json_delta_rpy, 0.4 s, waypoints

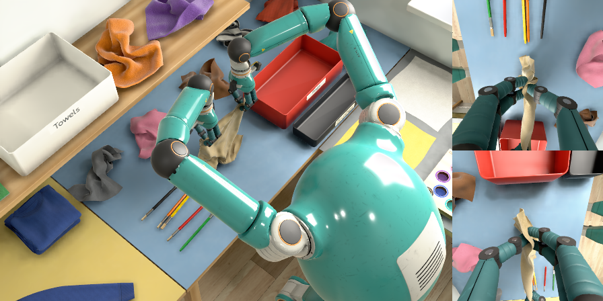R 504 -128 173, -3 1 -100, -100 1 3, 0, tips 0 -5 143, 12 6 145, -12 6 145. L 505 44 171, -1 0 -100, 100 0 -1, 0, tips 0 5 143, 12 -8 145, -12 -7 145. Base. Camera -264 768 1614, 39 -41 -82, -76 -65 -4

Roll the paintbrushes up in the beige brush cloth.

{"right": {"position": {"x": -36.2, "y": -0.5, "z": 37.9}, "rotation": {"roll": 0.0, "pitch": 0.2, "yaw": 0.0}, "thumb": {"thumb_x": 0.0, "thumb_y": 9.0, "thumb_z": -4.7}, "index": {"index_x": 0.0, "index_y": -8.6, "index_z": -3.8}, "middle": {"middle_x": 0.0, "middle_y": -9.0, "middle_z": -4.1}}, "left": {"position": {"x": -33.4, "y": -0.2, "z": 38.7}, "rotation": {"roll": 0.0, "pitch": 0.0, "yaw": -0.2}, "thumb": {"thumb_x": 0.0, "thumb_y": -8.0, "thumb_z": -3.0}, "index": {"index_x": 0.0, "index_y": 5.9, "index_z": -2.3}, "middle": {"middle_x": 0.0, "middle_y": 6.5, "middle_z": -2.3}}, "base": {"forward": 0.0, "left": 0.1, "turn_left": 0.0}}
